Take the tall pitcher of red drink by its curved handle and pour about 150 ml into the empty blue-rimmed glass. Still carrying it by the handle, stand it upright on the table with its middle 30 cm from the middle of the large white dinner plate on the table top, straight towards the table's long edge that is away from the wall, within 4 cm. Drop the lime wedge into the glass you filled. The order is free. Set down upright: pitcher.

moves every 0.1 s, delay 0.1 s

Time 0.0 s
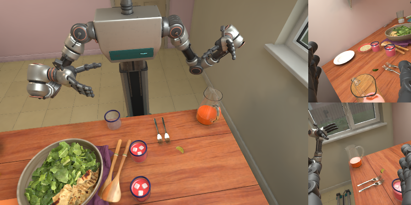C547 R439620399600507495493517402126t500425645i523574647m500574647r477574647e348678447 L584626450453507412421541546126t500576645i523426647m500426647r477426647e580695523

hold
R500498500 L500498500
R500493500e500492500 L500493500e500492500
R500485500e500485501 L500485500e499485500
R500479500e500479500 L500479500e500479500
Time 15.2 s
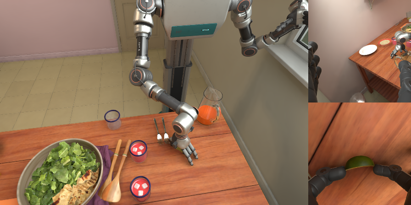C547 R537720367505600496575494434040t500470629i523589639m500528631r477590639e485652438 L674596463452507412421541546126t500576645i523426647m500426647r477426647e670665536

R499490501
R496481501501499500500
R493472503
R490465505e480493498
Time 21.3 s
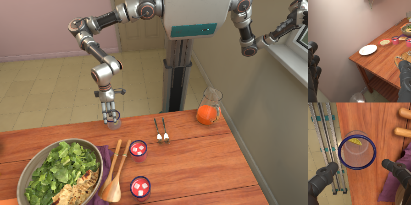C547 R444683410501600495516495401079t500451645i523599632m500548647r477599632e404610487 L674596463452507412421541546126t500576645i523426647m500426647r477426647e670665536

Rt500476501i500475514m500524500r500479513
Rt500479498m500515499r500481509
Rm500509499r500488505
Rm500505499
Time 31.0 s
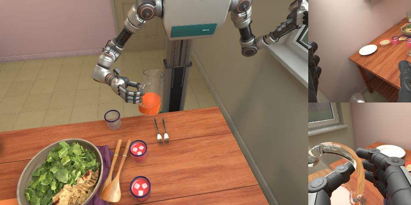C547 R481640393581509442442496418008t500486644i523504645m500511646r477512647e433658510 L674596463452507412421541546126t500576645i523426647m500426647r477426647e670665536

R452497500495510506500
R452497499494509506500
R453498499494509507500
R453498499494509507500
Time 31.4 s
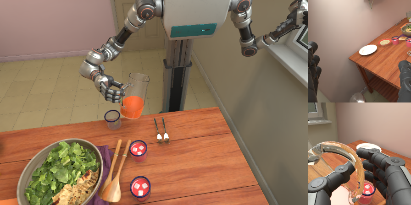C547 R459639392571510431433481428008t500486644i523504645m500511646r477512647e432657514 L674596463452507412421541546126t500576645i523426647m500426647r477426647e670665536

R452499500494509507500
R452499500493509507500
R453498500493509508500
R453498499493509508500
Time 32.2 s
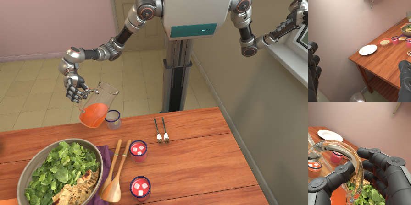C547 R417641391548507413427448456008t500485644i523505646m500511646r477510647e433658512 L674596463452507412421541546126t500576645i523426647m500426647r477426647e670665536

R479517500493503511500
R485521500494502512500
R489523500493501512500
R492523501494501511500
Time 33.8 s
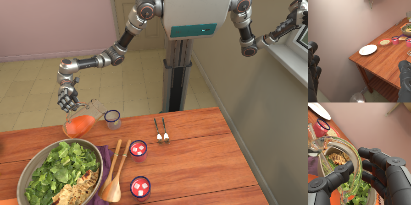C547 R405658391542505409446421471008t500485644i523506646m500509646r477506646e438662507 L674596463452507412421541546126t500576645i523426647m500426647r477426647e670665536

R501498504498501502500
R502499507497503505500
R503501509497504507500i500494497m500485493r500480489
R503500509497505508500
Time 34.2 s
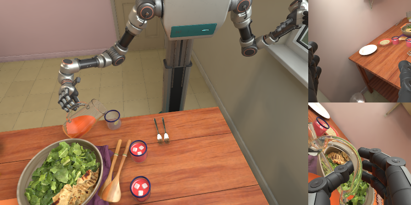C547 R405659392539504408449418474008t500484644i523506646m500509646r477506646e441664509 L673596463452507412421541546126t500576645i523426647m500426647r477426647e670665536

R503501510497505507500
R503501510496505508500
R504500509496504508500
R504499508497503507500
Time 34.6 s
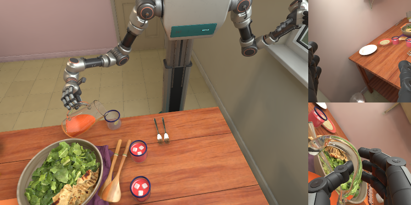C547 R406660396532504405457411482008t500484644i523507646m500509646r477505645e447667514 L674596463452507412421541546126t500576645i523426647m500426647r477426647e670665536

R505498506497502506500t500527486r500482490
R505497505497502506500
R505495503497501506500
R506496502498500506500
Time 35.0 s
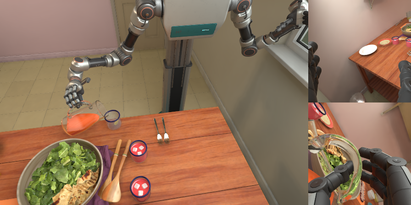C547 R407660398528503404465407487008t500484644i523507646m500509646r477505645e450669516 L674596463452507412421541546126t500576645i523426647m500426647r477426647e670665536

R506495502498500505500
R505495503498500505500i500492496r500484490
R505495503498500506500
R505495502498500505500
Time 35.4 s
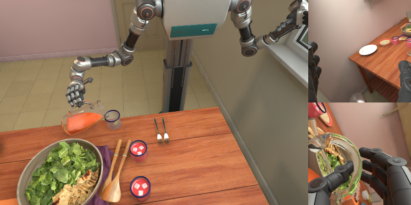C547 R409659399528502404472405489008t500484644i523508646m500509646r477504645e452670517 L674596463452507412421541546126t500576645i523426647m500426647r477426647e670665536

R505495502498499505500
R505496502498499505500
R504496502498500503500i500491496r500485492
R502497502499500502500
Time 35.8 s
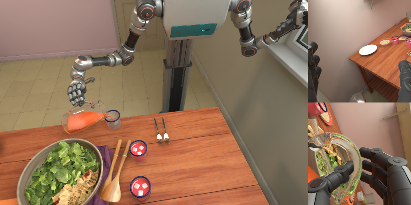C547 R411658400529502404478403492008t500484644i523508646m500509646r477504645e453670518 L674596463452507412421541546126t500576645i523426647m500426647r477426647e670665536

R502496501499500502500
R502496501499500502500
R502497501499500502500
hold
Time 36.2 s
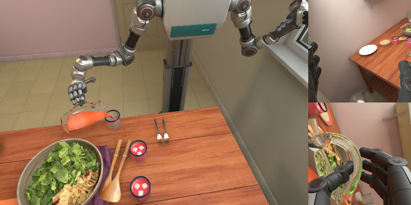C547 R412658400528501404480402492008t500484644i523508646m500509646r477504645e454670518 L674596463452507412421541546126t500576645i523426647m500426647r477426647e670665536

R501497501499500502500
R502497501
R502496502499500502500
hold
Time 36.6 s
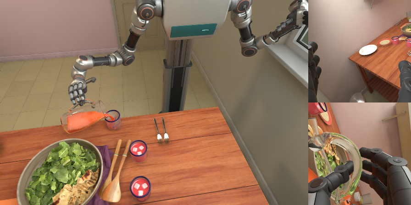C547 R412658400528501404481402493008t500484644i523508646m500509646r477504645e454670518 L674596463452507412421541546126t500576645i523426647m500426647r477426647e670665536

R502497501
R502497501499500502500
R502497501i500490496r500486493
R502497501499500502500
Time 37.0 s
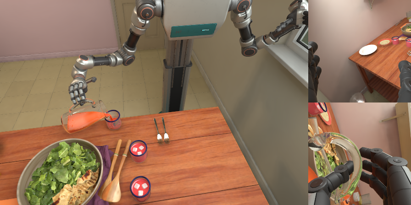C547 R412657400528501404482402494008t500484644i523508646m500509646r477504645e454670518 L674596463452507412421541546126t500576645i523426647m500426647r477426647e670665536

hold
R502497501500500502500
hold
hold
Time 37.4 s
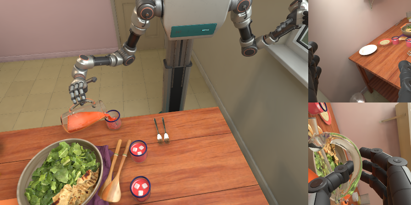C547 R413657400528502404484402494008t500484644i523508646m500509646r477504645e454670518 L674596463452507412421541546126t500576645i523426647m500426647r477426647e670665536

R501497501499500501500
hold
Ri500489495r500487493
hold
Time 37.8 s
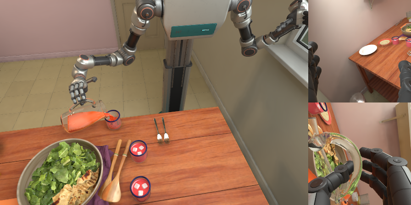C547 R413657400528501404484402494008t500484644i523508646m500509646r477504645e454670518 L674596463452507412421541546126t500576645i523426647m500426647r477426647e670665536

hold
hold
hold
hold
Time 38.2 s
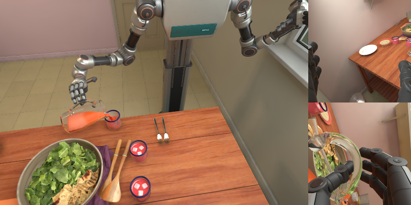C547 R413657400528501404484402494008t500484644i523508646m500509646r477504645e454670518 L674596463452507412421541546126t500576645i523426647m500426647r477426647e670665536

hold
hold
hold
hold
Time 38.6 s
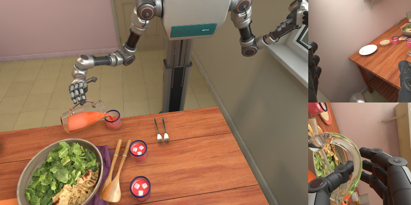C547 R413657400528501404484402494008t500484644i523508646m500509646r477504645e454670518 L674596463452507412421541546126t500576645i523426647m500426647r477426647e670665536

hold
R502497501499500502500
R502497502
R502497502499500502500
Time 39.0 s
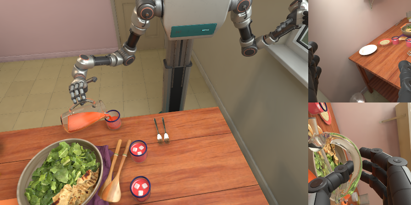C547 R413657400528501404484401494008t500484644i523508646m500509646r477504645e455671519 L674596463452507412421541546126t500576645i523426647m500426647r477426647e670665536

hold
hold
hold
hold
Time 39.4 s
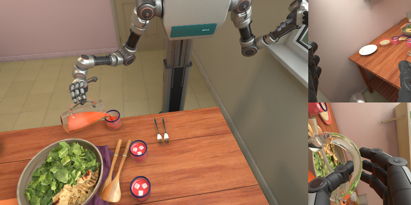C547 R413657401528501404485401495008t500484644i523508646m500509646r477504645e455671519 L674596463452507412421541546126t500576645i523426647m500426647r477426647e670665536

hold
hold
R501498500
Ri500488495r500488494
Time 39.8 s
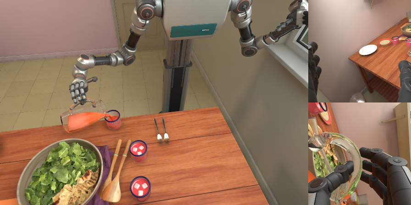C547 R413657401528501404485401495008t500484644i523508646m500509646r477504645e455671519 L674596463452507412421541546126t500576645i523426647m500426647r477426647e670665536

R501498501
R501498501
hold
hold
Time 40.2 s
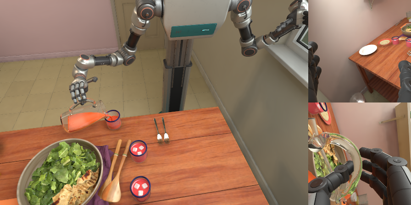C547 R413657400528501404485401495008t500484644i523508646m500509646r477504646e455671519 L674596463452507412421541546126t500576645i523426647m500426647r477426647e670665536

hold
hold
hold
hold
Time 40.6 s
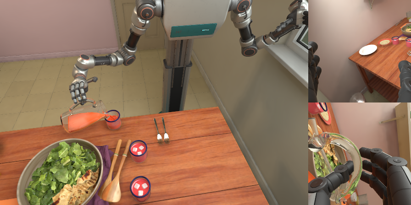C547 R413657400528501404485401495008t500484644i523508646m500509646r477504646e455671519 L674596463452507412421541546126t500576645i523426647m500426647r477426647e670665536

hold
hold
hold
R498499500501500498500
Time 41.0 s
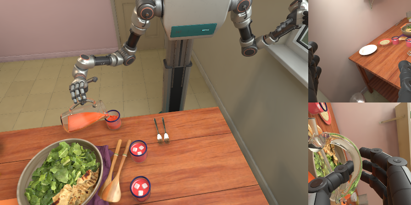C547 R413657400528501404485401495008t500484644i523508646m500509646r477504646e455671519 L674596463452507412421541546126t500576645i523426647m500426647r477426647e670665536

R495501499502500495500
R492503497503500492500
R490504496504500489500
R489505496504500488500
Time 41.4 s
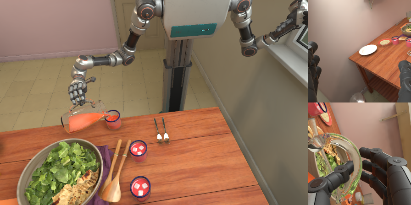C547 R411658399529502404475404491008t500484644i523507646m500509646r477505646e452670517 L674596463452507412421541546126t500576645i523426647m500426647r477426647e670665536

R489504496504500488500
R490501497505500488500
R491498498505500488500
R492495498504501489500
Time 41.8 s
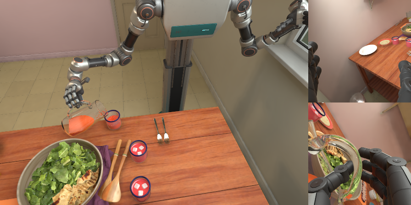C547 R406661398529503404456412484008t500484644i523506646m500509646r477506646e448668515 L674596463452507412421541546126t500576645i523426647m500426647r477426647e670665536

R494493497504501489500
R497488497505500488500
R499482496505500487500
R503475496505500486500i500492495m500485492r500484492
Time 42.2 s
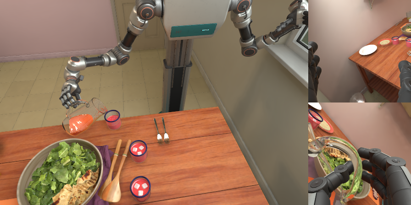C547 R403657396529505405441423478008t500484644i523505646m500509646r477507647e443665514 L674596463452507412421541546126t500576645i523426647m500426647r477426647e670665536

R507470496505500486500
R512469495505500486500i500494496
R516471492505500485500
R523477488505500485500
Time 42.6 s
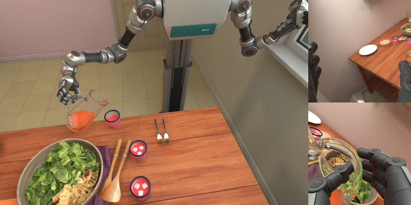C547 R406645393531506405426439472008t500484644i523505645m500509646r477508647e439662515 L674596463452507412421541546126t500576645i523426647m500426647r477426647e670665536

R530483485505500484500e497498499
R536489482505500484500i500494498r500481491
R541494479505500484500
R544497478506500484500
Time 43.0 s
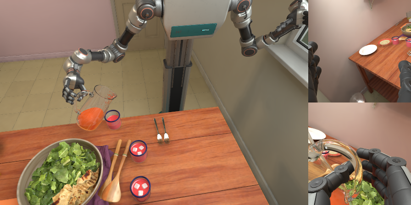C547 R420640386532507406414460468008t500485644i523504645m500510646r477509647e439663513 L674596463452507412421541546126t500576645i523426647m500426647r477426647e670665536

R544498479506499485500i500496498r500479489
R544499479505499485500
R544499478505500485500e524515477
R544499478505500486500e528516474
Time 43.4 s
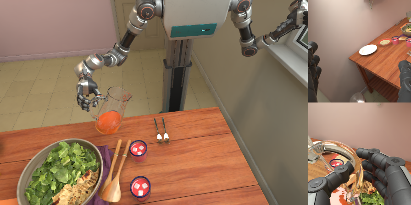C547 R440640376534507406408482465008t500485644i523503645m500510646r477510648e446668505 L674596463452507412421541546126t500576645i523426647m500426647r477426647e670665536

R544500478505500486500e530514474
R544501479505500487500i500497499r500477488e532513474
R543502479504499488500e535512474
R543503479504499489500
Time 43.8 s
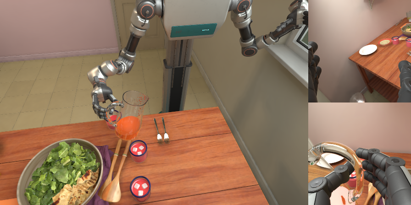C547 R459641365536507407407501464008t500485644i523503645m500510646r477511648e460674493 L674596463452507412421541546126t500576645i523426647m500426647r477426647e670665536

R543504479504500490500
R543505479503500491500i500499499r500475487
R544505479503499492500
R543505479503499493500
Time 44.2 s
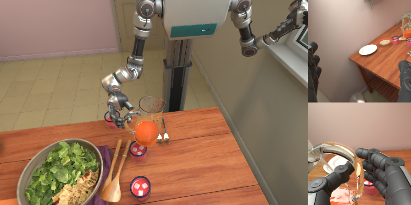C547 R478643355537507407408513464008t500485644i523503645m500510646r477511648e477676484 L674596463452507412421541546126t500576645i523426647m500426647r477426647e670665536

R543506479503500493500
R543507479502500493500
R543507479502500493500
R543507479503500494500
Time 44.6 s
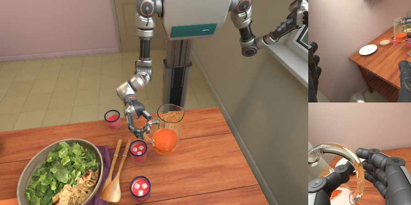C547 R497647345538507408409521464008t500485644i523504645m500510646r477512648e493675476 L674596463452507412421541546126t500576645i523426647m500426647r477426647e670665536

R543507479503499494500
R542507479503499493500t500526487i500499500m500483492r500473486
R541508480503500493500
R538513482502500494500
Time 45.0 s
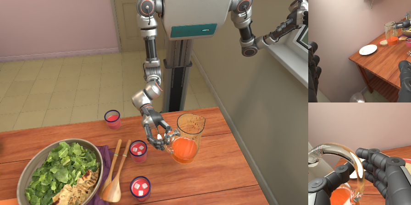C547 R516651335539507408411528464008t500485644i523504645m500510646r477512648e507672469 L674596463452507412421541546126t500576645i523426647m500426647r477426647e670665536

R534519485502500495500
R526525488
R519529491502500496500
R513532494
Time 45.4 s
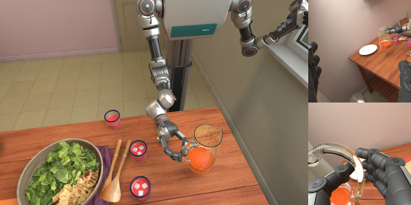C547 R529659329540507408412531464008t500485644i523504645m500510646r477512648e512669466 L674596463452507412421540546126t500576645i523426647m500426647r477426647e670665536

R509532496i500501500r500472485
R507532498501500498500
R507530498
R504523499500500499500t500525487i500491495m500485493r500473486
